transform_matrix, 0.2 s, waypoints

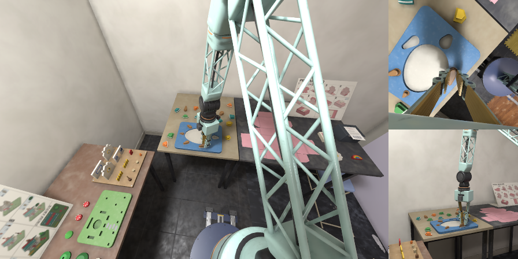R 603 219 815, 0 0 -100, -85 -53 0, 23. Base. Camera 57 221 1582, 65 9 -76, 14 -99 0
matrix: 0.527 -0.850 0.003 0.603 -0.850 -0.527 -0.005 0.219 0.006 0.000 -1.000 0.815; gripper: 0.023
base: 0.000 0.000 0.000

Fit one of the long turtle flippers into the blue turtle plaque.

matrix: 0.527 -0.850 0.003 0.603 -0.850 -0.527 -0.004 0.219 0.005 -0.001 -1.000 0.810; gripper: 0.020
